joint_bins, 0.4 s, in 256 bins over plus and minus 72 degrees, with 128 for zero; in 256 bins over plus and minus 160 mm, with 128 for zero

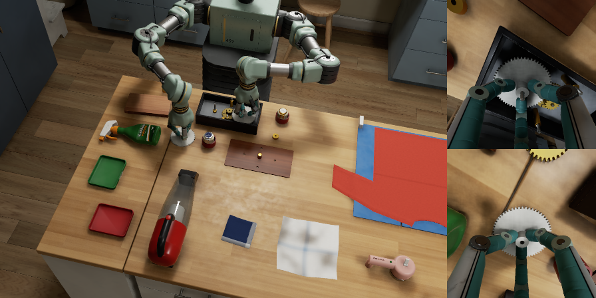R joints 104 21 -102 72 -109 105 106, 592 -126 22, 0 0 -100, -1 100 0, 14, tips 0 -15 146, 14 8 147, -13 7 146. L joints 106 28 -92 107 -111 111 14, 450 92 55, 0 0 -100, 87 -49 0, 23, tips 0 20 147, 17 -10 147, -17 -10 147. Torso joints 266. Base. Camera 1658 226 1439, -59 -10 -80, -22 98 3

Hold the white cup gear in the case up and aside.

128 128 128 128 128 128 128 42 128 120 129 136 133 130 120 132 130 128 128 128 128 128 128 128 23 128 128 127 127 129 128 131 131 128 128 128 128 128
